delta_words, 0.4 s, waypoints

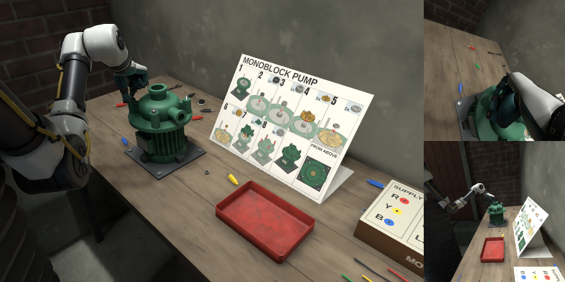R -233 401 798, 8 100 0, 7 0 100, 7, tips 18 31 106, 18 62 107, 6 43 70, -9 40 62, -21 39 56. Base. Camera 592, -1 57 82, 100 1 0

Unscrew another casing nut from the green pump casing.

R left 1 near 1 tipaway 3 cw 37 tipright 1 close 5t500504498i500495498m500500503r499500503l501500503 B500500500
